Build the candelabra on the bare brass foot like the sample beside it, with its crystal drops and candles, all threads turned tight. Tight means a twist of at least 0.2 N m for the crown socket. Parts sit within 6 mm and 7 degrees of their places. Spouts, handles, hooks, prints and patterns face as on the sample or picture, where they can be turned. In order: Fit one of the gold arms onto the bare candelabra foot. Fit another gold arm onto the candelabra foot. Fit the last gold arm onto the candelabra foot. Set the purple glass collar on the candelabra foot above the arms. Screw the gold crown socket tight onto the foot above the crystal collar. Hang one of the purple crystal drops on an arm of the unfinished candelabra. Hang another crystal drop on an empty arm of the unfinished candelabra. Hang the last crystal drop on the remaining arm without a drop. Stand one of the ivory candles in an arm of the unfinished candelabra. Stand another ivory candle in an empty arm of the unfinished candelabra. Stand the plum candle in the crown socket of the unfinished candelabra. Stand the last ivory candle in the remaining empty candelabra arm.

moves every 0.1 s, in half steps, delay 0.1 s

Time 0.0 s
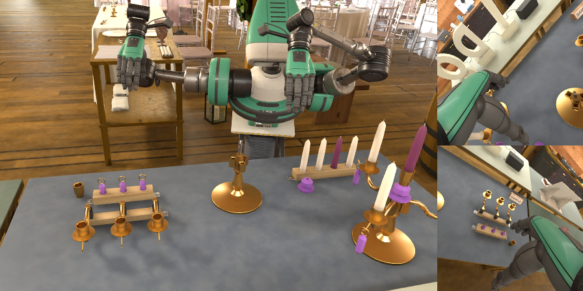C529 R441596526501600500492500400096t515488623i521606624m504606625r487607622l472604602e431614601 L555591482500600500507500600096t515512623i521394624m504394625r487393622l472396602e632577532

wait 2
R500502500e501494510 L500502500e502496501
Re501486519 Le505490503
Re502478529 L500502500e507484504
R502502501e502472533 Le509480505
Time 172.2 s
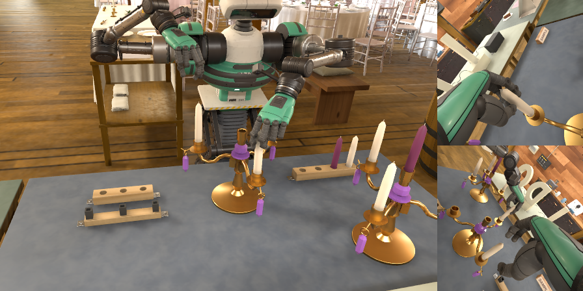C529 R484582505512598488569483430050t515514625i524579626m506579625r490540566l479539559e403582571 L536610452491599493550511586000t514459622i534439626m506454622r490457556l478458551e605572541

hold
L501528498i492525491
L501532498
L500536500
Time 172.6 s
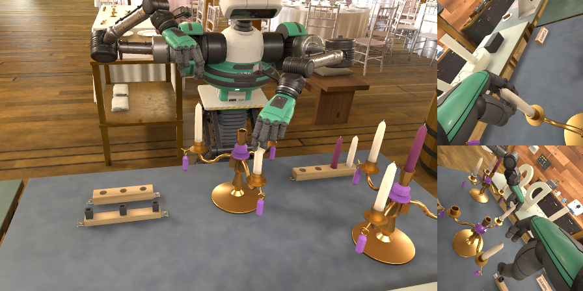C529 R484582505512598488569483430050t515514625i524579626m506579625r490540566l479539559e403582571 L536611452491599493550511586000t514459622i528434628m506454621r490457556l478458551e605572541

L500540500
L500540500
L500502496500500500500
L499502497504500497500
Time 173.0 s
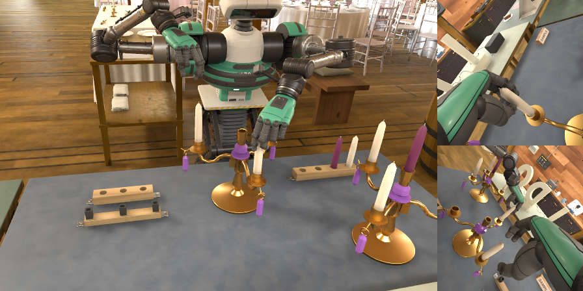C529 R484582506512598488569483430050t515514625i524579626m506579625r490540566l479539559e403582571 L536611452490599492550512586000t515459622i530434627m506454622r490457556l478458551e605572541

hold
hold
hold
hold
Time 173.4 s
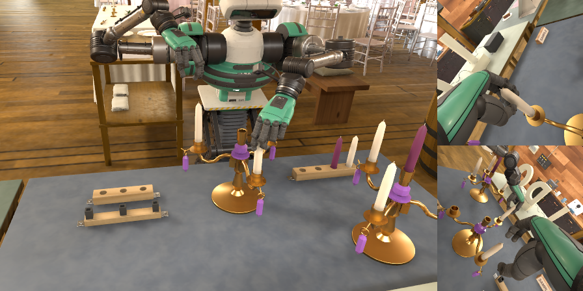C529 R484582505512599488569483430050t515514625i524579626m506579625r490540566l479539559e403582570 L536610451491599494550510586000t515459622i530434627m506454622r490457556l478458551e605572541

L500500500500500500500
hold
hold
hold
hold
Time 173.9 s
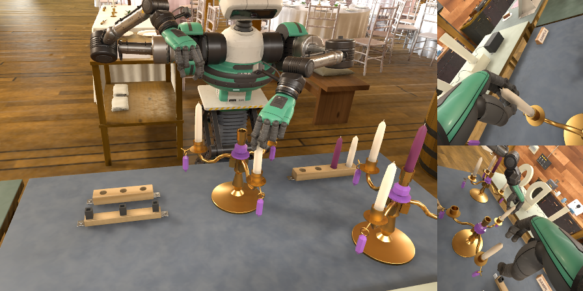C529 R484582505512599488569483430050t515514625i524579626m506579625r490540566l479539559e403582570 L536610451490599494550510586000t515459622i530434627m506454622r490457556l478458551e605572541

Lt502486495i495512497m499504498
Lt500501500i500501500m500501500
Lt500502500i500499500m500498500
Lt500502500i500499500m500497500
Lt500502499i499498499m500496500
Lt500503499i499498499
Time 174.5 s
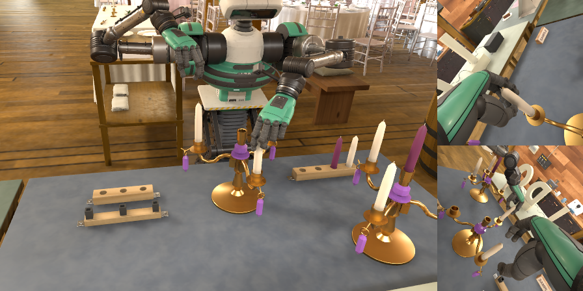C529 R484582505512599488569483430050t515514625i524579626m506579625r490540566l479539559e403582570 L536610451491599494550510586005t515462623i530432628m506452622r490457556l478458551e605572541

L500500500t500510501i497496498m501485502r500501504l500501503
Lt500516502i495493498m501479503
Lt500518502i496491499m501471502r501503504l501502506
Lt500512501i497494500m500483501r500501505l501501503
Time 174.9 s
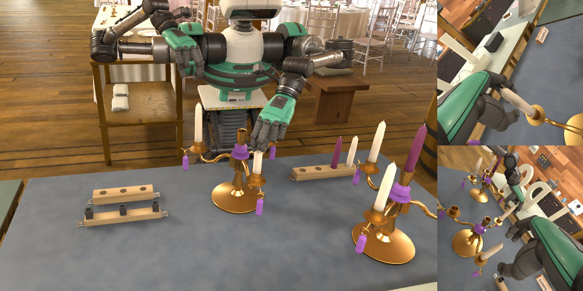C529 R484582505512599488569483430050t515514625i524579626m506579625r490540566l479539559e403582570 L536610451491599494550510586029t515474624i526426625m507434624r490458559l478459553e605572541

Li499498500m499493500r500501505l500500503
Li499501500m499501501r500500504l500500502
hold
Lr500500502l501500501
L500490500501500498500r500500501l501500501
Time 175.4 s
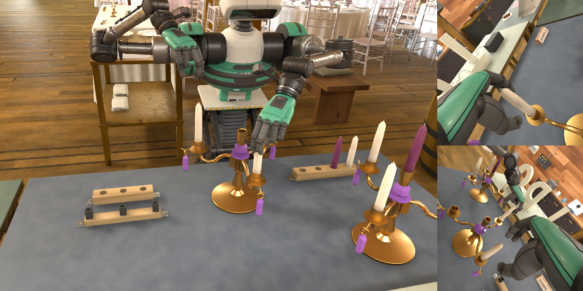C529 R484582505512599488569483430050t515514625i524579626m506579625r490540566l479539559e403582570 L536610451491599494550510586045t515483624i524423625m506423625r490460565l478460558e605572541

L502476501
L501456503l500501501
L503440504
L515432515501504498500
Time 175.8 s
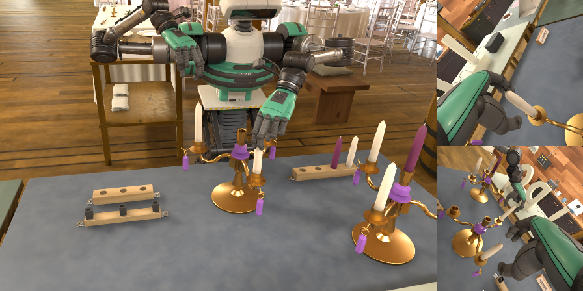C529 R484582505512599488569483430050t515514625i524579626m506579625r490540566l479539559e403582570 L536606451491599494550509586045t515483624i524423625m506423626r490460566l479460559e604570541

L540436536501510498500
L565446557501514498500e574478537
L584462575502516497500e593486550
L593476584502520497500e599500557
